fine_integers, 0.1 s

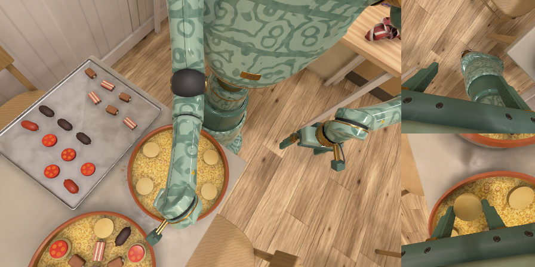R 530 -153 845, 0 1 -100, -30 -95 -1, 51. L 301 217 890, 0 -1 -100, 0 -100 1, 110. Base. Camera 554 -181 1518, -36 10 -93, -12 98 15
53030,-15270,84459,-30975,4739,-34,5125,30121,21721,89038,31360,-14,-67,11000,0,0,0

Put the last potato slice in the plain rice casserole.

53093,-15111,82810,-30960,4736,-52,4884,30128,21727,89034,31359,-12,-69,11000,27,7,5
